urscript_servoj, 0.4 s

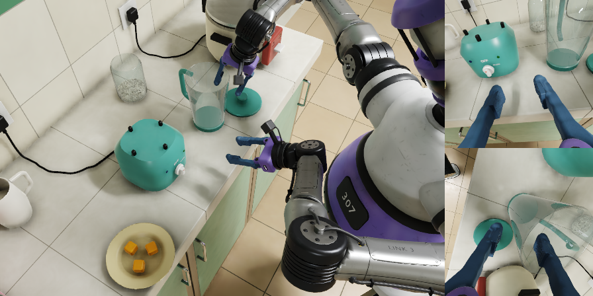R joints 4 95 7 135 -94 91 -10, 354 -408 183, 23 -16 -96, 78 -56 28, 49. L joints 95 -16 -113 105 -163 70 113, 376 -232 115, 68 -60 -42, -64 -77 6, 46. Torso joints 243. Camera 566 348 948, -15 -58 -80, -97 24 0
servoj([0.0753, 1.6664, 0.1288, 2.3525, -1.6392, 1.5947, -0.1750]) # right
rq_move(129) # right
servoj([1.6562, -0.2716, -1.9798, 1.8391, -2.8467, 1.2297, 1.9730]) # left
rq_move(138) # left
set_torso([0.243])

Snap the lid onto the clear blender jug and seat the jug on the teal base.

servoj([0.0446, 1.6315, 0.0759, 2.3466, -1.7252, 1.5626, -0.1785]) # right
servoj([1.6560, -0.2720, -1.9800, 1.8391, -2.8473, 1.2307, 1.9732]) # left
